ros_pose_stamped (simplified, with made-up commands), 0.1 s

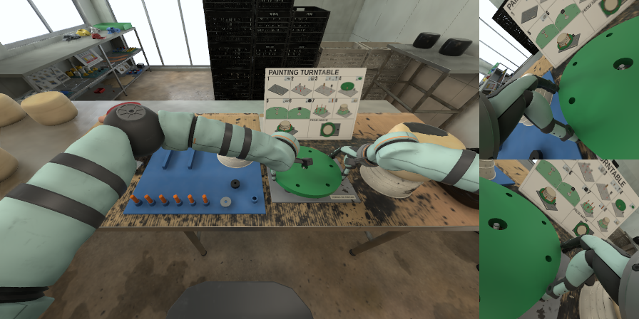R 505 -341 929, 1 10 -99, 100 -9 0, 81, tips 8 -9 102, 20 91 104, 5 90 106. L 506 -114 929, 1 -10 -100, -99 -10 0, 81, tips 10 11 101, 19 -80 106, 5 -89 105. Base. Head 0 40. Camera 147 -3 1362, 67 0 -74, 0 -100 0
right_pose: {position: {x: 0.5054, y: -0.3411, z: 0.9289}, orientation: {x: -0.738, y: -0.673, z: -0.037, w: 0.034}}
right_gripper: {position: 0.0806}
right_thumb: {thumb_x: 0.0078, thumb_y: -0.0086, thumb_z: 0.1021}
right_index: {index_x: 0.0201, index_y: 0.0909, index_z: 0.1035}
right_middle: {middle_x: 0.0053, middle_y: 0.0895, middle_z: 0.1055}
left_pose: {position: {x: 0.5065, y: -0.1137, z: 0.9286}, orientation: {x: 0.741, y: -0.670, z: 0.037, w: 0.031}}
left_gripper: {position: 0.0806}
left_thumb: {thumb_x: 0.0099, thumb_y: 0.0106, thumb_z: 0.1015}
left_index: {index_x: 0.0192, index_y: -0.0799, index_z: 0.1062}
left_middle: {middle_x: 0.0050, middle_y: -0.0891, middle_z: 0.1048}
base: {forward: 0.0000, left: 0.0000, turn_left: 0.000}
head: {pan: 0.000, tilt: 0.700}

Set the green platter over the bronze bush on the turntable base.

right_pose: {position: {x: 0.5045, y: -0.3372, z: 0.9311}, orientation: {x: -0.740, y: -0.671, z: -0.038, w: 0.035}}
right_thumb: {thumb_x: 0.0162, thumb_y: -0.0066, thumb_z: 0.1029}
right_index: {index_x: 0.0213, index_y: 0.0933, index_z: 0.1018}
right_middle: {middle_x: 0.0054, middle_y: 0.0897, middle_z: 0.1055}
left_pose: {position: {x: 0.5057, y: -0.1138, z: 0.9310}, orientation: {x: 0.741, y: -0.670, z: 0.038, w: 0.033}}
left_gripper: {position: 0.0672}
left_thumb: {thumb_x: 0.0168, thumb_y: 0.0061, thumb_z: 0.1025}
left_index: {index_x: 0.0204, index_y: -0.0743, index_z: 0.1070}
left_middle: {middle_x: 0.0050, middle_y: -0.0893, middle_z: 0.1048}
head: {pan: -0.002, tilt: 0.700}
